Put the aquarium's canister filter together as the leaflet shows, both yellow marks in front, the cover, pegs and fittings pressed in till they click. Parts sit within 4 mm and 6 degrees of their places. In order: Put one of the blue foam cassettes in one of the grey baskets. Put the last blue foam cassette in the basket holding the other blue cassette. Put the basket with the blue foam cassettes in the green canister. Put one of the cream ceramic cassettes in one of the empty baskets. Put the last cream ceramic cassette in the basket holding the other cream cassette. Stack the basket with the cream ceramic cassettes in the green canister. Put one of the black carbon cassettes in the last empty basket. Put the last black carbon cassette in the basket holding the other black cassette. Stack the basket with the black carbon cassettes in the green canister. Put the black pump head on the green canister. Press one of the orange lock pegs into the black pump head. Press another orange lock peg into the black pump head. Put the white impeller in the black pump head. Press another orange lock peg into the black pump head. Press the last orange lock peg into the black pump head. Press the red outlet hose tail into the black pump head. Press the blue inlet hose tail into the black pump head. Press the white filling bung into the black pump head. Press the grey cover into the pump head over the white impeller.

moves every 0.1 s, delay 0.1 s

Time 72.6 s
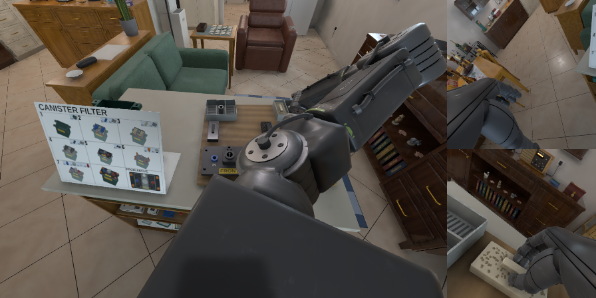C552 R596630387500598521600500499012t512527605i520552605m505551605r492534555l482532550e581533327 L371538231500600500589500455081t513510603i518411604m503410605r489410602l476412586e428497154 E437552

Rt500505500i500496500
Rt500501500i500495500m500500499
Rt501505499i500499500m500497499
Rt501511496i499496498m500494497r500500499l500501499
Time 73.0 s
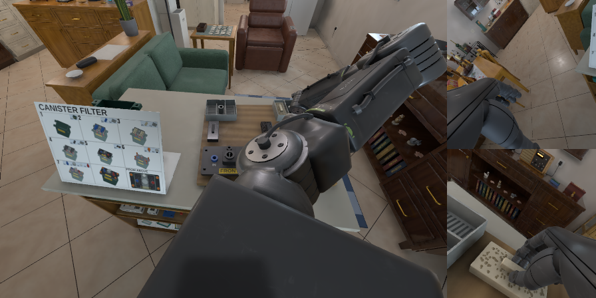C552 R596630387500598521600500499009t513528605i520550606m505550605r492534555l482532550e581533327 L371538231500600500589500455081t513510603i518411604m503410605r489410602l476412586e428497154 E437552

Rt502518493i498493497m499491496r500500497l500500498
Rt502519492i498492497m499491496l501500498
R501498499i499492497m499490496l501500498
R501492499t502518493i499491497r500500498l501501498
R500483500r500500498l500500498e505493490
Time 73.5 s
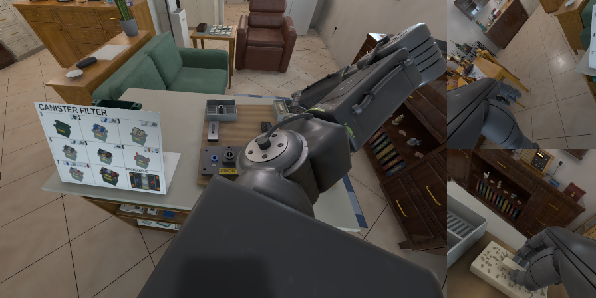C552 R596630387500598521600500499007t513530604i520550605m505549605r492534553l483533547e581533327 L371538231500600500589500455081t513510603i518411604m503410605r489410602l476412586e428497153 E437552

R501471503501500501500r500500498l500500498
R501463509502500503500
R504462525503500504500r500500498l500500498
R505467542503500505500
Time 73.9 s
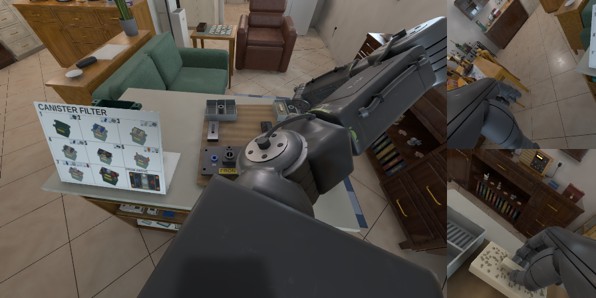C552 R596621389498598522600502499007t512530604i520550605m505549606r492534550l482533545e583529322 L371538231500600500589500455081t513510603i518411604m503410605r489410602l476412586e428497153 E437552

R506476556504500505500
R506483562504500505500r500501498l500501499
R506493560504500505500
R505501555504500504500
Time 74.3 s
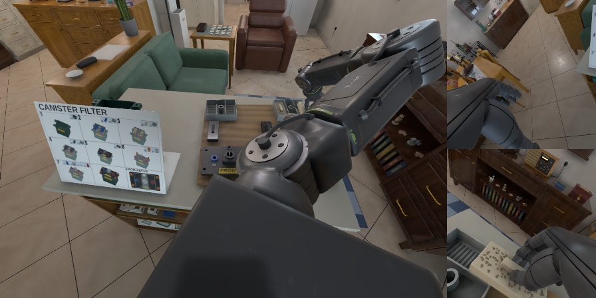C552 R598613408492597525600508499007t513530604i520550605m505549606r492534548l482534543e578535331 L371538231500600500589500455081t513510603i518411604m503410605r489410602l476412586e428497153 E437552

R504509542504500503500
R502512530504500502500
R501510516
R501505507
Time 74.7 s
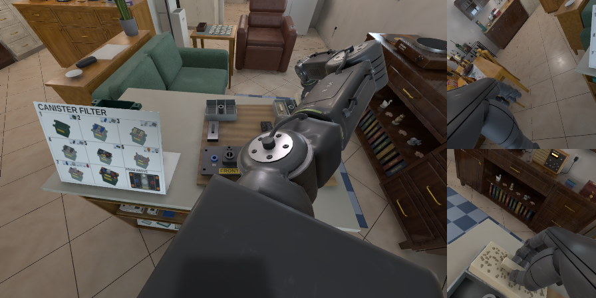C552 R600616422488595528599513499007t512530604i520550605m505549606r492535548l482534543e571544339 L371538230500600500589500454081t513510603i518411604m503410605r489410602l476412586e428497153 E437552

hold
hold
hold
hold
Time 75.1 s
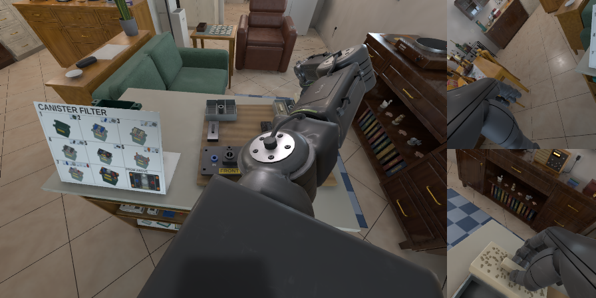C552 R600617423488595529599512500007t512530604i520550605m505549606r492535548l482534543e570545340 L371538231500600500589500455081t513510603i518411604m503410605r489410602l476412586e428497153 E437552

R503499498500499499500
R505500498
R505503498
R503505498
R504505496
